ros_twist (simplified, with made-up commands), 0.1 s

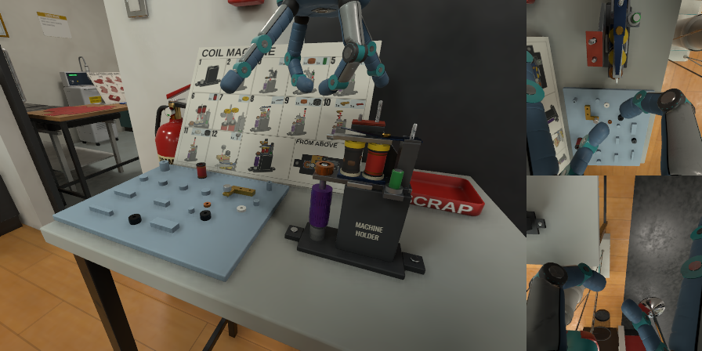R 403 -251 252, 0 0 -100, -69 -73 0, 27, tips 0 -20 111, 94 0 110, 0 20 111, -94 0 110. L 435 84 192, -1 -1 -100, -69 -73 1, 20, tips 0 16 111, 96 0 109, 0 -17 111, -96 0 109. Base. Head 22 24. Camera 162 35 216, 85 34 -41, 37 -93 0

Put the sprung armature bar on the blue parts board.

right_twist: {linear: {x: 0.000, y: 0.000, z: 0.000}, angular: {x: 0.00, y: 0.00, z: 0.00}}
right_gripper: {position: 0.027}
right_thumb: {thumb_x: 0.000, thumb_y: 0.000, thumb_z: 0.000}
right_index: {index_x: 0.000, index_y: 0.000, index_z: 0.000}
right_middle: {middle_x: 0.000, middle_y: 0.000, middle_z: 0.000}
right_ring: {ring_x: 0.000, ring_y: 0.000, ring_z: 0.000}
left_twist: {linear: {x: -0.009, y: -0.194, z: 0.026}, angular: {x: -0.01, y: -0.05, z: -1.86}}
left_gripper: {position: 0.020}
left_thumb: {thumb_x: 0.000, thumb_y: 0.000, thumb_z: 0.000}
left_index: {index_x: 0.000, index_y: 0.000, index_z: 0.000}
left_middle: {middle_x: 0.000, middle_y: 0.000, middle_z: 0.000}
left_ring: {ring_x: 0.000, ring_y: 0.000, ring_z: 0.000}
cmd_vel: {linear: {x: 0.000, y: 0.000}, angular: {z: 0.00}}
head: {pan: 0.00, tilt: 0.00}
